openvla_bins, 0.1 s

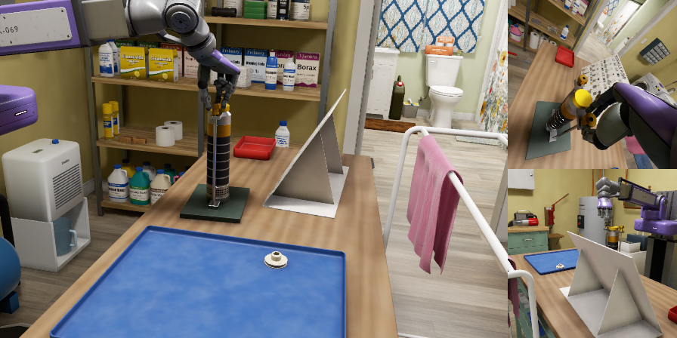R -91 -154 1047, -6 94 34, 65 -23 73, 23, tips 14 28 122, 24 66 123, 6 67 123, -7 29 64, -17 31 56. Base. Camera 503, 5 -94 -34

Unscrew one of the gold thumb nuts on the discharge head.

128 128 128 126 166 142 78 128 126 128 128 130 128 128 131 128 128 128 130 128 128 128 128 128 128
